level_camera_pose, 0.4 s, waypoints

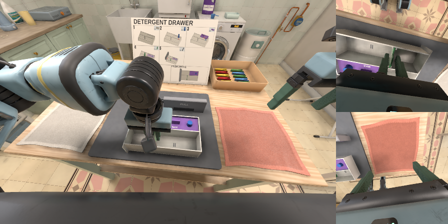R 334 215 197, -1 100 0, 100 1 0, 110. L -46 334 165, 0 100 -1, -100 0 10, 18. Base. Head 0 52. Camera 408, 0 78 62, 100 0 0
R584554299499600500600501500110 L489583291500600499400500510018 B500500500 E500500

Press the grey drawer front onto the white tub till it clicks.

L492573295500600500400500501018
